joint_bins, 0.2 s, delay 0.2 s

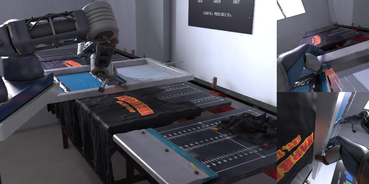R joints -20 78 55 101 14 -32 -143, 519 422 961, 69 38 -61, -55 83 -10, 30, tips 13 21 104, 16 64 105, 3 63 105, -11 59 102. L joints 41 88 -65 93 159 30 -42, 287 812 965, 34 51 -79, 68 -72 -17, 31, tips 13 -20 104, 18 -62 105, 3 -64 105, -11 -65 102. Torso joints 688. Camera 780 -988 1379, -13 95 -30, 99 13 -3

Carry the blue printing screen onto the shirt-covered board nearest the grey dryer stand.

148 129 128 129 117 142 126 48 128 128 128 128 128 128 128 128 128 128 128 128 101 136 122 144 123 127 150 51 128 128 128 128 128 128 128 128 128 128 128 128 129
